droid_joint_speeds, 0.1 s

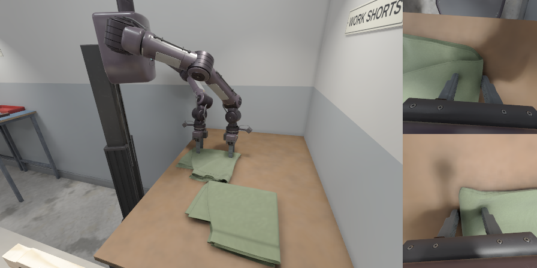R joints 70 3 -127 47 -55 7 -13, 511 -114 18, -4 -10 -99, -40 -91 11, 44. L joints 53 9 -102 75 -58 -26 126, 342 -40 18, -5 -10 -99, 40 91 -11, 43. Torso joints 928. Base. Camera 291 -993 538, 6 91 -40, 100 -9 -4

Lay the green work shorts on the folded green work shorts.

[-0.02, -0.11, -0.05, -0.12, -0.09, 0.01, 0.01, 0.64, -0.01, -0.03, 0.00, -0.02, -0.01, -0.01, 0.01, 0.65, 0.000, 0.000, 0.000, 0.00]
